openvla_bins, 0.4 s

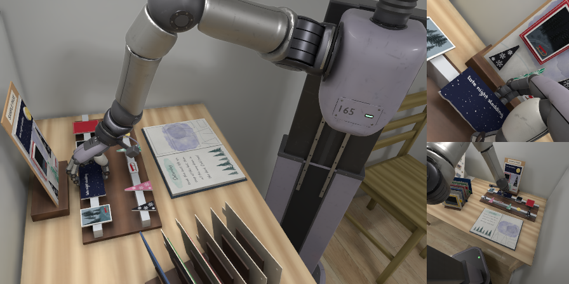R -300 88 798, -11 79 60, -93 13 -34, 48, tips 13 8 104, 20 68 105, 6 68 105, -8 34 49. Base. Camera 623, 11 -79 -61

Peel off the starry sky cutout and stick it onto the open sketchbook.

128 129 129 128 128 128 101 128 132 127 128 126 128 128 128 128 128 129 127 128 128 128
